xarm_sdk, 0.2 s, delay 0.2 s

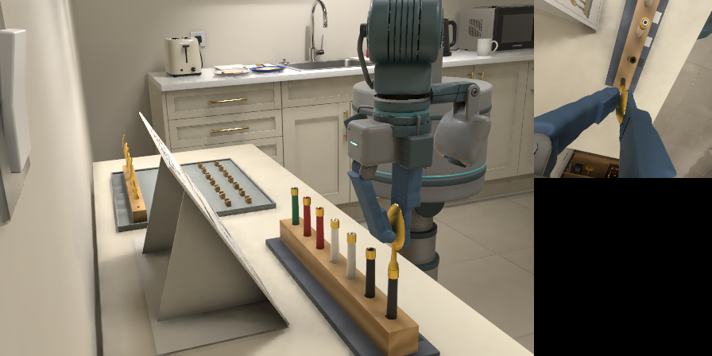R 456 647 169, 1 0 -100, -100 -2 -1, 8. Base. Camera 787 1184 444, -28 -91 -30, -95 31 -4
arm.set_servo_cartesian([456.2, 646.7, 169.3, -179.6, -0.3, -89.1])
arm.set_gripper_position(74)
base.move(0.0, 0.0, 0.0)

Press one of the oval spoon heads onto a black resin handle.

arm.set_servo_cartesian([456.0, 646.6, 173.3, -179.6, -0.2, -89.0])
arm.set_gripper_position(0)
base.move(0.0, 0.1, 0.0)
